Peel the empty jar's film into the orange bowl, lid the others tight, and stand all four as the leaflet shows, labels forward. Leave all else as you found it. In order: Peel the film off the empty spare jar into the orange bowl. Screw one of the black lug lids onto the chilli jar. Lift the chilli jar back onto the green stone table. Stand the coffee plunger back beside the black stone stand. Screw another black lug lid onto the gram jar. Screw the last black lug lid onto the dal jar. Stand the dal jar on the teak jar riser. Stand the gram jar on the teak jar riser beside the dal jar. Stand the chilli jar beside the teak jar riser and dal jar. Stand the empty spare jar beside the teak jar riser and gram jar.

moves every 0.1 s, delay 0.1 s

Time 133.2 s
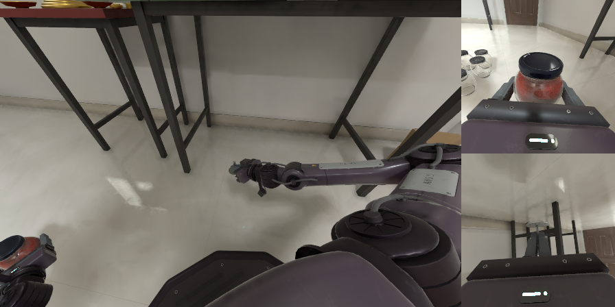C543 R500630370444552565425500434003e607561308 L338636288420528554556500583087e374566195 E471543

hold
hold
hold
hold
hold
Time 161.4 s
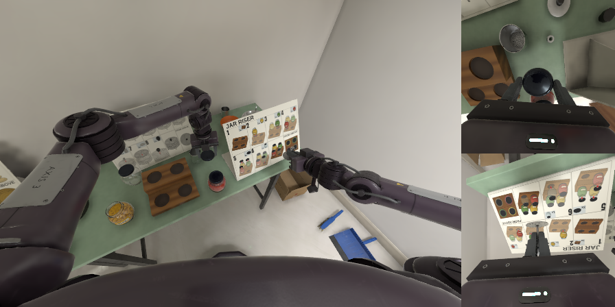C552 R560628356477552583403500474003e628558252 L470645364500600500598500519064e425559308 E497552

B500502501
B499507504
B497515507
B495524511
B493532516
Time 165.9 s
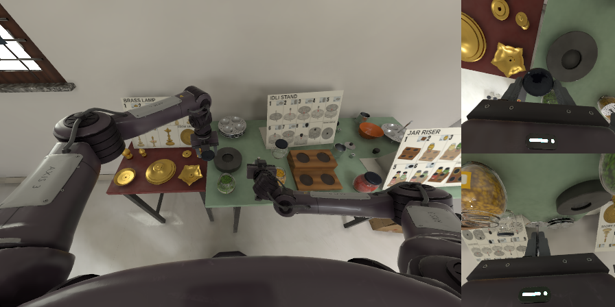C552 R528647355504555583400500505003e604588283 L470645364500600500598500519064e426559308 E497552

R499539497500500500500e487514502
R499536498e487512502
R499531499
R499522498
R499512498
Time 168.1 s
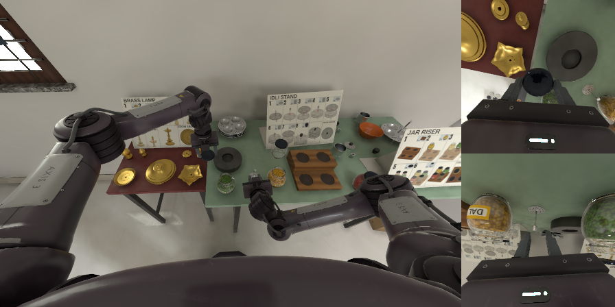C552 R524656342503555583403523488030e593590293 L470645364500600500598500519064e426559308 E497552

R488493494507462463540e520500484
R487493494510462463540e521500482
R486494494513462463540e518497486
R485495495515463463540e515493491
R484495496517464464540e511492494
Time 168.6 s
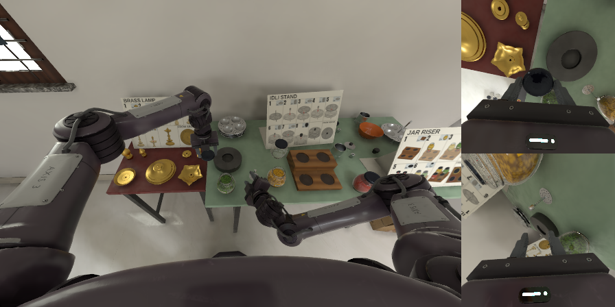C552 R518652339481548586460576449041e601587288 L470645364500600500598500519064e425559308 E497551

R483495496519465465540e510492494 L500499497
R483496496522466465533e509495494 L510498486e501495499
R484496495525466466500e506493498 L520496474500499500500e500489500
R483496494527467467500e505494499 L526495468501498500500e501484501
R483496496529469468500e502494502 L528495465500497500500e506481502
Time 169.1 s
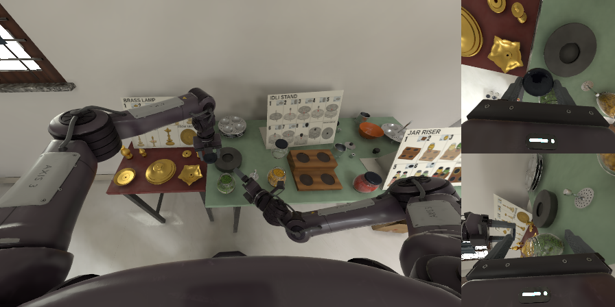C552 R508650337451538579554584493110e606583285 L475645358500600500598500520064e425556308 E497552

R483497496531469469500e501495502 L529497463499496500500e511480502
R483496495533470470500e501494503 L528499464500497500500e515481503
R484497495535471472500e500496503 L523504470500498500500e515488502
R485497495534474475500 L517508478e511498502
R491498497521484485500 L509506488
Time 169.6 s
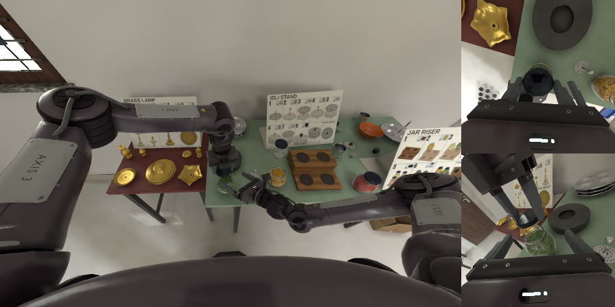C552 R499649335428529563570523568110e606581286 L490644340499600501597500525064e430546309 E497551

hold
hold
R499498499500500500500
R499500499 L499500498
R497512500 L498505498
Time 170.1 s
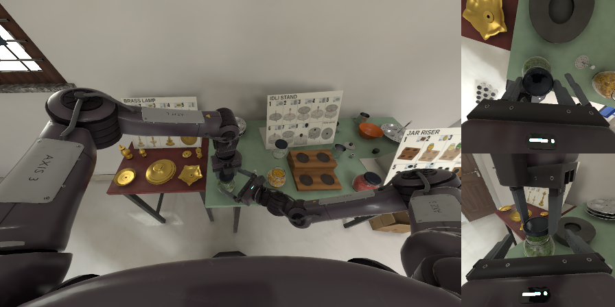C552 R497649334423527558560500580110e606580288 L493647337500600500597500525064e431547309 E497552

R494524501 L497509498
R490529504 L497509498
R487529506 L498507498
R486523507 L499505499
R487515508 L499505499
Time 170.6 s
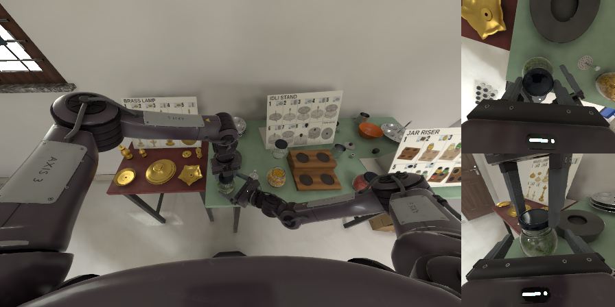C552 R493661336423527558560500580110e598588289 L492651337500600500597500525064e431550309 E497552

R493507505 L499505498
R498501501500501499460 L499505498
R499499498500501500460
R499499498500500500460 L499502499
hold
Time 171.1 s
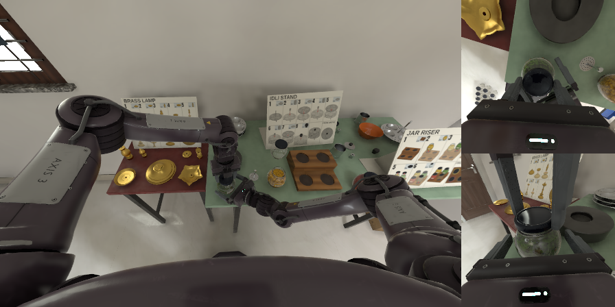C552 R490665339424528559561500579110e594592290 L492653337500600500597500525064e432551309 E497551

hold
R500500500500500500460
R499500499500500500490
R499500499500500500490
R499500499500500500490 L499502498500504500500
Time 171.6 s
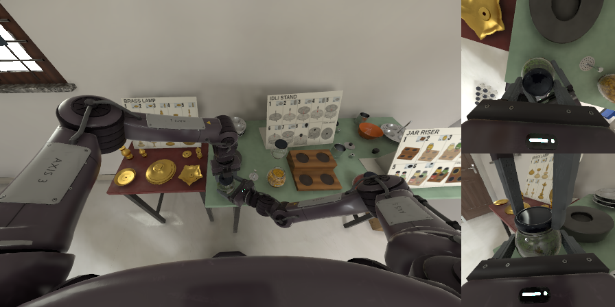C552 R490665339424528559561500579088e594592291 L492653337500600500597500525064e432551309 E497552

L499502498500522500500
L500502499500540500500
L500502498500548500500
L500502498500550500500e510486500
L500502498500551500500
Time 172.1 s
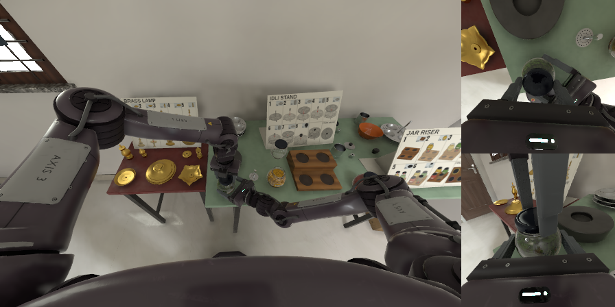C552 R490665339424527559561500579088e594592291 L492653337500600500594500466064e433548310 E497551

L499501498500551500500
L499501498500551500500
L499501498500548500500
L499500499500537500500e506498500
L499500499500525500500
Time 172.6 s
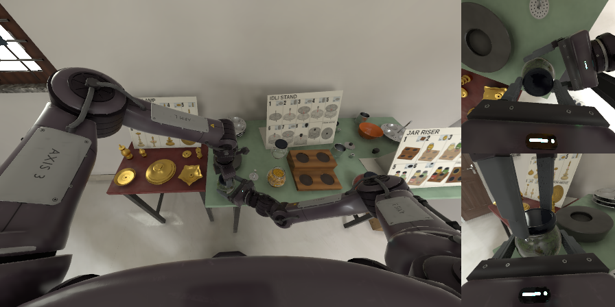C552 R490665339424527559562500579088e593592291 L492654337500600500531500405064e438539309 E497552

L499500499500514500500
hold
hold
L499500499500509500500
L499500499500516500500e503501500
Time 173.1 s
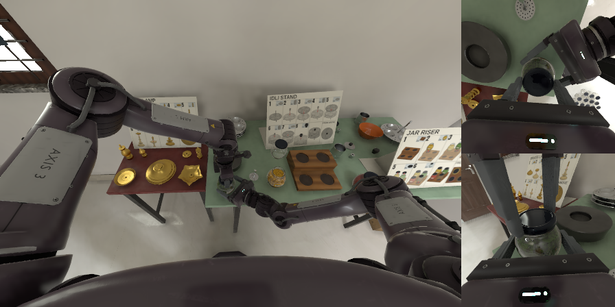C552 R490665339425527560563500578088e593592290 L492654337500600500514500401065e438539309 E497552

L500500499500513500500
hold
hold
hold
R499500499500498500522 L502499499500501499519
hold
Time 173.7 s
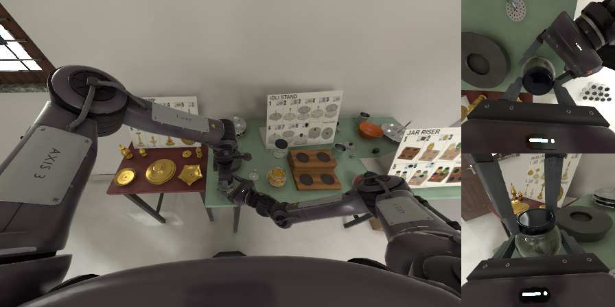C552 R490665339424527559562500579088e594592291 L492654337499600500501500400065e439539309 E497552

hold
hold
hold
hold
hold
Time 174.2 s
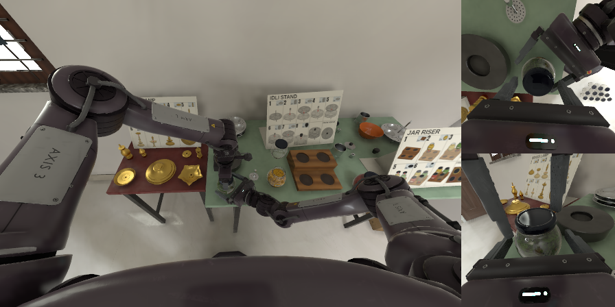C552 R490665339424527559561500579110e594592290 L492653337500600500500500400083e439539309 E497552

hold
R503494496 L499494499
R511487490 L499483499
R517479486 L499477498
R520470483 L499477498
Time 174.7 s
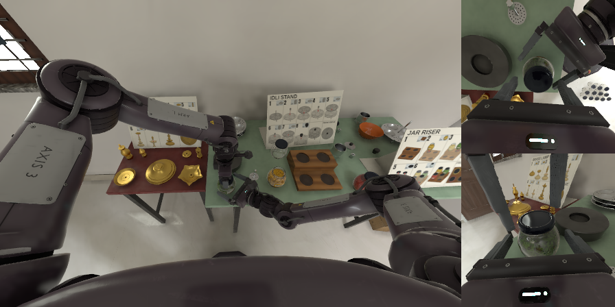C552 R493661336423528558561500580110e597589289 L492649337500600500500500400084e438536308 E497551

R520467482 L499483499
R519466484e528479480
R515470487e524482480
R511477490
R506486493 L499499499
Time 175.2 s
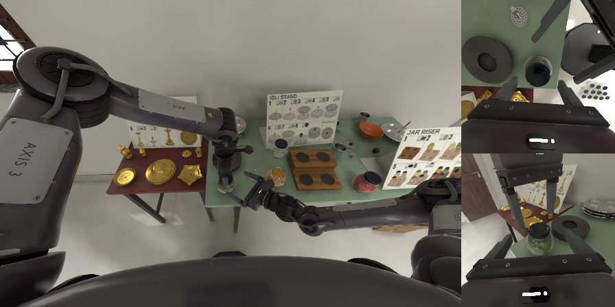C552 R503644328424528558561500579110e612577281 L492643337500600500500500400084e436532307 E497552

R502494497
hold
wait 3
R499500499
hold
hold
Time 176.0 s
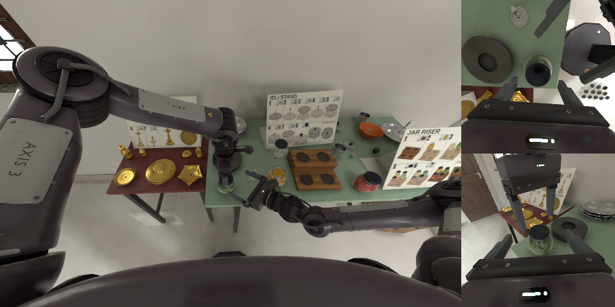C552 R505642327423527558561500580110e615575278 L492643337500600500500500400084e436532307 E497552

R517498501495502498474
R535496504489505496500
R545495505481509494500
R548496504474513492500
R550496504472517491500
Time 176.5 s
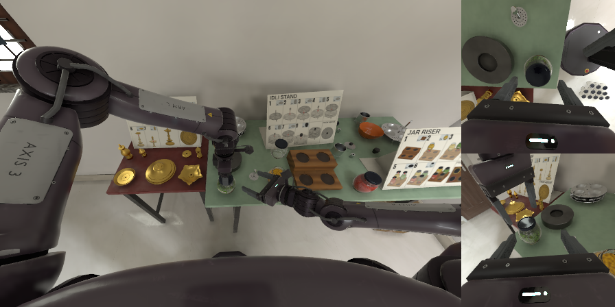C552 R520641330432545558569513571086e622565268 L492643337500600500500500400084e436532307 E497552

R550496504472519490500
R551496504474521489500
R553496504477523488500
R554495504479525487500
R554494504481527487500
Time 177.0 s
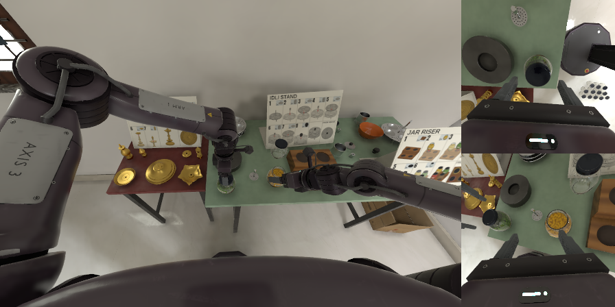C552 R550639332466582547593522529084e627555254 L492643337500600500500500400084e436532307 E497552

R554493504483528485500e494494528
R552492503486527485500e491491531
R544491504491520489500
R535492503496511493500
R520495500498504496500
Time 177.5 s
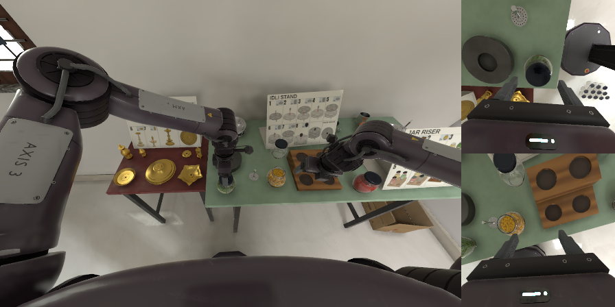C552 R575635334502595532599504483084e626552262 L492643337500600500500500400084e436532307 E497552

R506498499
hold
hold
hold
hold
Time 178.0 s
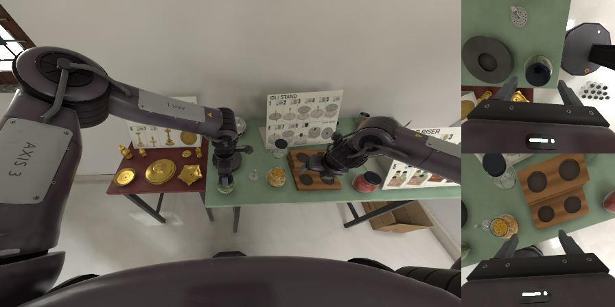C552 R580635335506595530598500480084e626551262 L492643337500600500500500400084e436532307 E497552

B500499501
B500495503
B501490505
B502484508
B502479510
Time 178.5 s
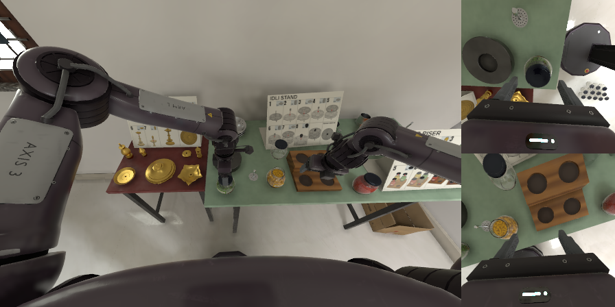C552 R581634335507595530598500480084e626552261 L493643337500600500500500400084e436532307 E497552

B502474513
B503469516
B504465518
B504461520
B505457522
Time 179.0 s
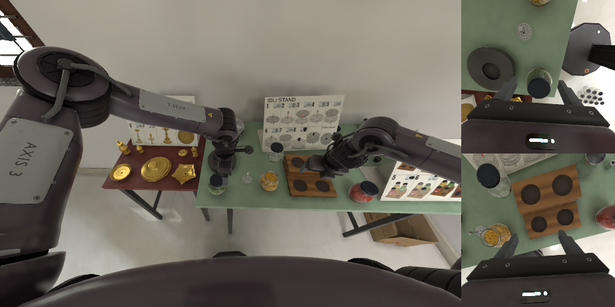C552 R581635335506595530598500480084e624552261 L492643337500600500500500400084e435532308 E497552

B505453524
B505451525
B506448527
B506445528
B506444529
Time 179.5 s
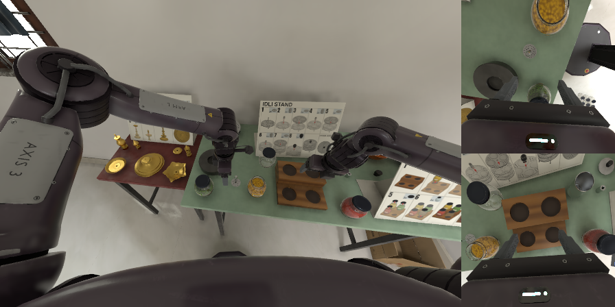C552 R581635335506595530598500480084e623552260 L492643337500600500500500400084e434532308 E497552

B507442530
B507441530
B507441530
B507441531
B506442530
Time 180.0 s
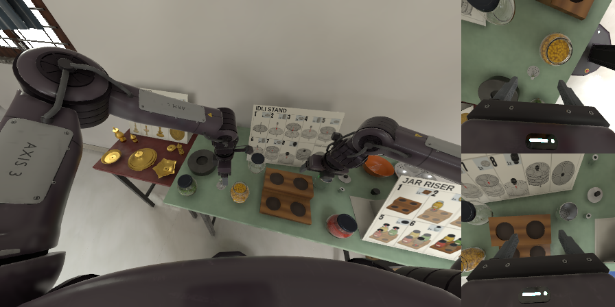C552 R580635335506595530598500480084e623552260 L492643337500600500500500400084e434532308 E497552

B506442530
B506444529
B506446528
B506449526
B506451525
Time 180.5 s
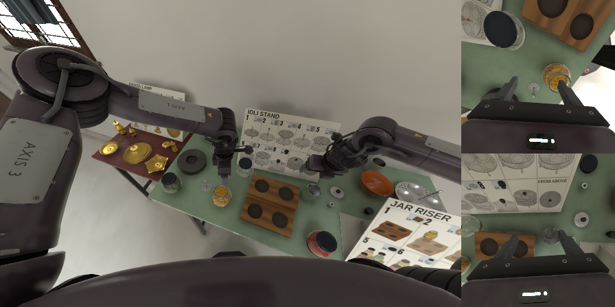C552 R580635335506595530598500480084e623551260 L492643337500600500500500400084e433532307 E497552

B505454523
B504458521
B504462520
B504467518
B503471515
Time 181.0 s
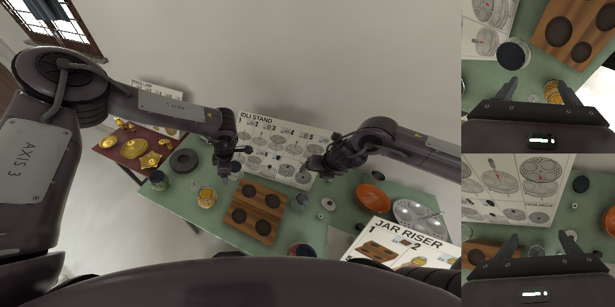C552 R580635335506595530598500480084e623551261 L492643337500600500500500400084e434532307 E497552

B502476512
B501481510
B501486507
B501491505
hold
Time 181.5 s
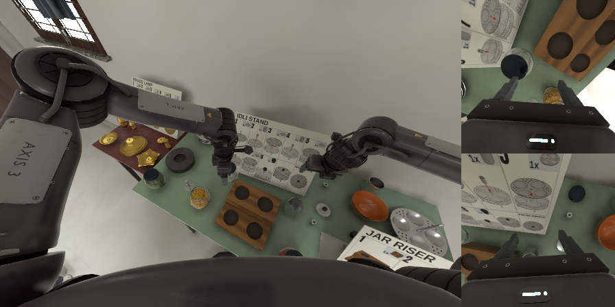C552 R580635335506595530598500480084e625551262 L491643337500600500500500400084e435532307 E497552

hold
hold
hold
hold
hold
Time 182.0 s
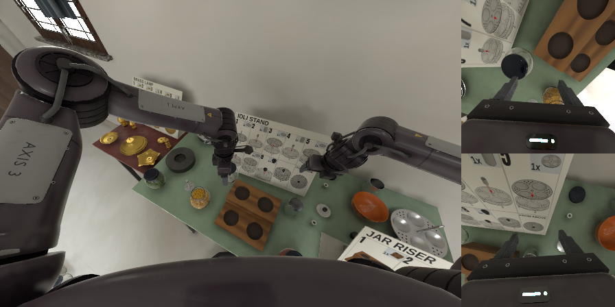C552 R580634335506595530598500480084e626551262 L492643337500600500500500400084e436532307 E497552

hold
hold
hold
R499481499500506502500
R499464498500514504500
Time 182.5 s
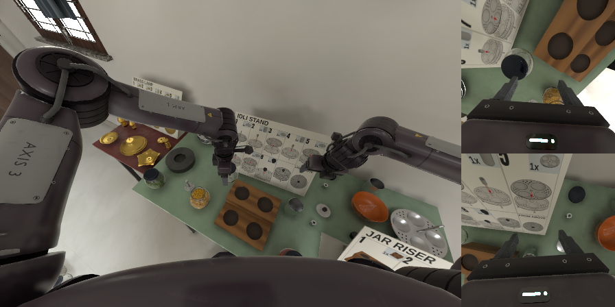C552 R580634334506595530598500478084e626551262 L492643337500600500500500400084e436532307 E497552

R499462498500519506500
R499466498500522507500
R499469499499524508500e498489505 Le502500500
R500474500499521507500e496483506
R502478501500517505500e496481504
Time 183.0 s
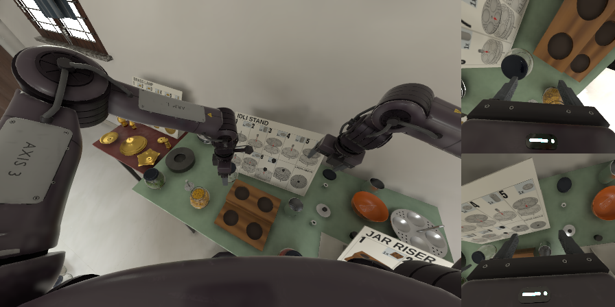C552 R580615335505596527581512443084e626548262 L492643337500600500500500400084e436532307 E497552

R503480500500516504500e497479501
R503480500499516504500e497481502
R509480504499520505500e497484502
R522482511499528508500e497485500
R532489516499534509500e498489500
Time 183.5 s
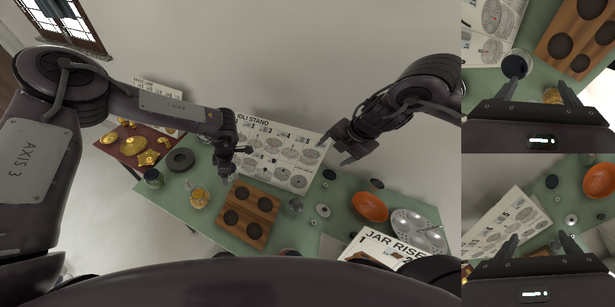C552 R585604337505597524553518417084e625538262 L492643337500600500500500400084e436532307 E497552

R537502518499537509500e498495504
R538511519499537509500e498498506
R537514519499537508500e496497511
R536515518499537507500e495497514
R536515518499537507500e493497518
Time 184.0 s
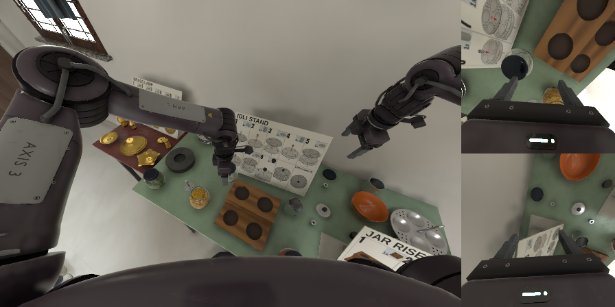C552 R606608348503598519482519403084e623536263 L492643337500600500500500400084e436532307 E497552

R535517517499537507500e493502520
R533522516499537506500
R528529513498537506500
R521535510498537506500e491515524
R513540506498537505500
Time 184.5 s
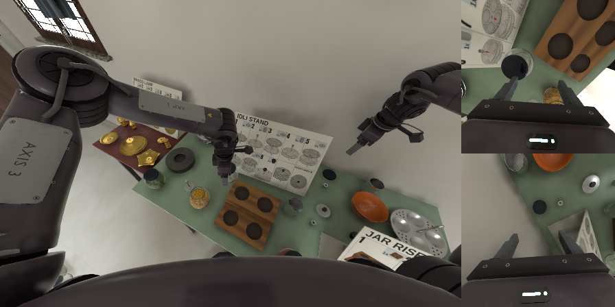C552 R624622357501599513420509440084e619537273 L492643337500600500500500400084e436532307 E497551

R506544501498537504500
R501545499499534504500
R499546498499526503500
R499548498499517502500
R499549499
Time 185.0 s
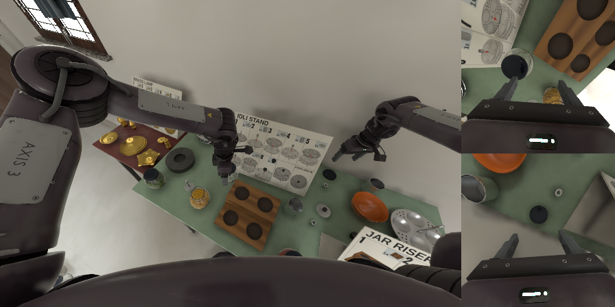C552 R627645358500600509400501493084e616548282 L492643337500600500500500400084e436532307 E497552

R499546499
R499541499
R499529498
R498512498
hold
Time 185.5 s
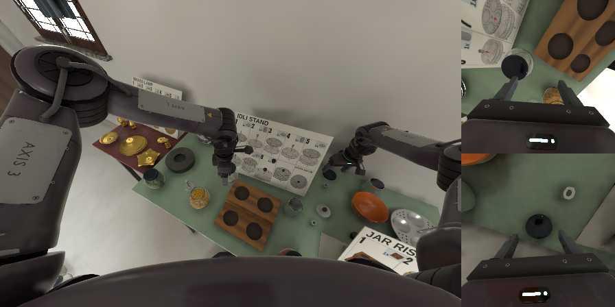C552 R627669358500600508400500499084e610560289 L492643337500600500500500400084e436532306 E497552

R499498498
hold
R499502498
R497509496
R497514495501501500500
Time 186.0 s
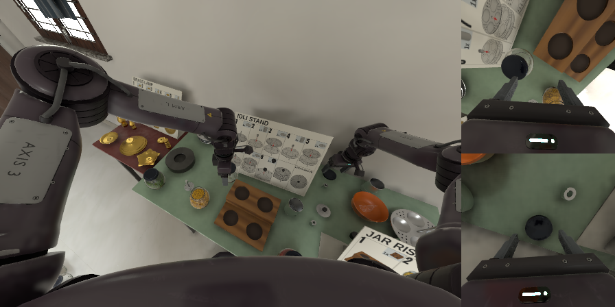C552 R627671358500600509400500499084e610561289 L492643337500600500500500400084e436532307 E497552

R498514497
R499509498500500500460
R499504499500500500460
R499500498500500499460
hold
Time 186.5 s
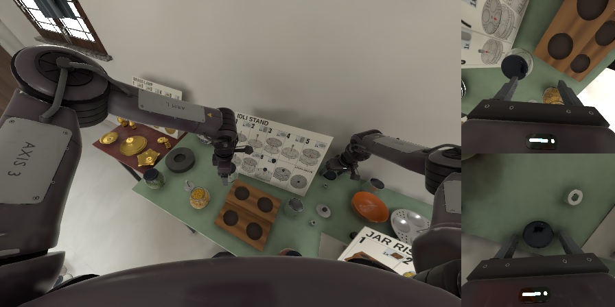C552 R626677357500600509400500500084e609565290 L492643337500600500500500400084e436532307 E497552

hold
R500498499500500500460
R499498499500500500490
R498499498500500500490
R498491497500500500490 L494501496502499498526
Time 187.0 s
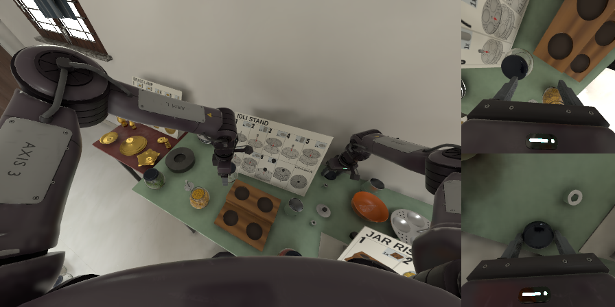C552 R626676357500600509400500500065e609564290 L492643337500600500500500400084e436532307 E497552

R498475496 L483504489505496493500
R495461492 L475506484509491485500
R489455484 L474506483514487477500
R484456477500496500500 L477504484515485472500
R481465470499487500500e516482471 L480503485514485470500
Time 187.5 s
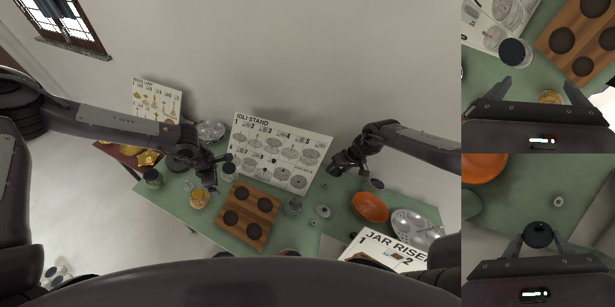C552 R623660352501600509400501499065e616556281 L482646330525595518517514403110e411534301 E497551

R479475464498480499500 L481503486513486469500
R476483461497479499500 L481502486511487468500
R474487459497480500500 L479501487510488467500e455545434
R473489458498480500500 L476500487510489465500
R471489456498479499500 L472500485510491464500
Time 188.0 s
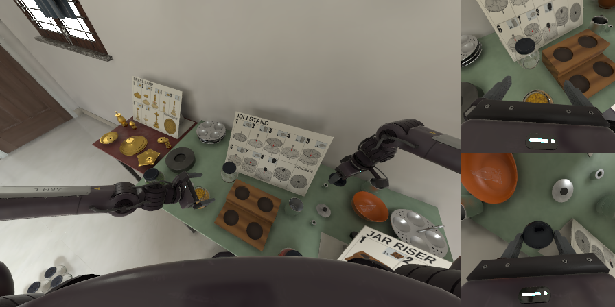C552 R611648332499600506407501463065e626551263 L472647324565559548552512415110e375555270 E497552

R469489456497479499500 L471501483508494472500
R467490459497478499500 L474504482505497483500e496516479
R463491463497477499500 L484504489503500492500e498511485
R458492467497475499500 L494502495e500504496
R454493474498473500500
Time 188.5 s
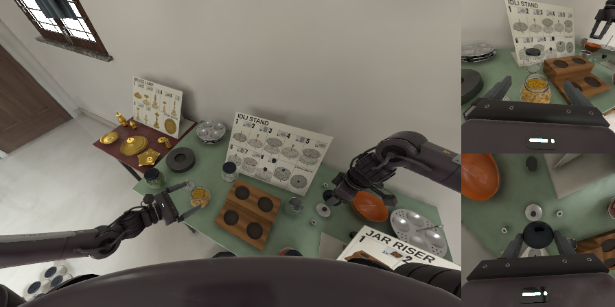C552 R592642311500600502431501428065e629554249 L460648317576528558561500421110e370566254 E497551

R450495481499471501500
R448496489500470501500
R446498496500471501500e488489548
R446499502500472502500e480487557
R447500506500473502500
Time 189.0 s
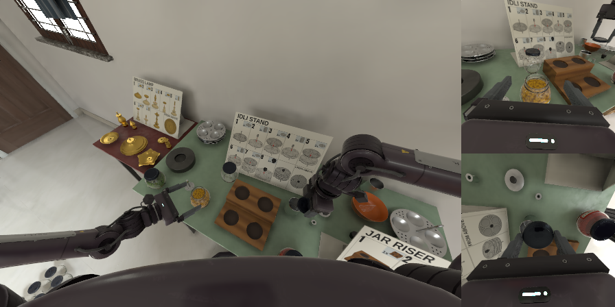C552 R564641304499600501480500402065e626550264 L460648317576528558561500420110e370566254 E497551

R447500508500474501500
R446500508500474501500
R446500508500474502500e458493549
R447500508500474502500
R448500508500474501500
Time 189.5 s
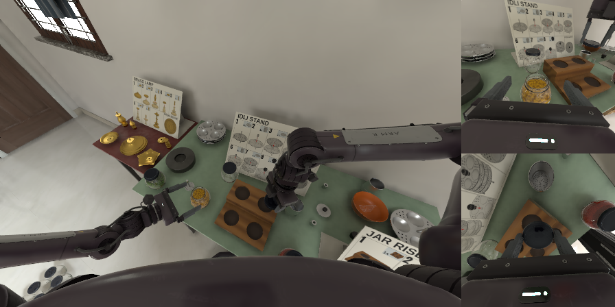C552 R534641308497600499531500405065e606545295 L460648316576528558560500420110e370566254 E497552

R448501508500474501500
R448500508499474502500e451498526
R448500508499474502500e448497521
R449500508500474501500e446498517
R448500508500474501500
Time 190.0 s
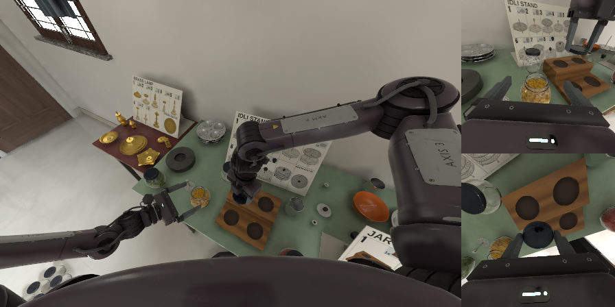C552 R505641313497600495574499433065e578543312 L460647316577528558560500420110e370565253 E497552

R449500508499474501500
R450500509499474501500
R449501509500474501500
R450501508500474501500
R460505506500479501500e453501492
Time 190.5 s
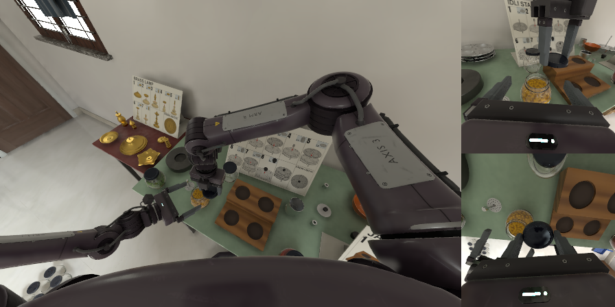C552 R475642318499600492598499478065e547543315 L460647316577528558560500420110e371565253 E497552

R473510504500486501500e465503492
R487509502500493501500
hold
hold
hold
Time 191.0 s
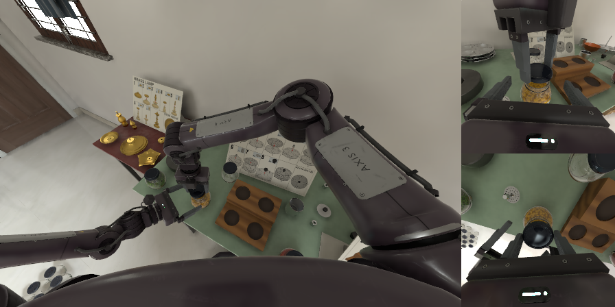C552 R465646320500600492600500496065e532545312 L461648316577528558560500420110e371566254 E497552

hold
hold
R502499499
L502499500
hold
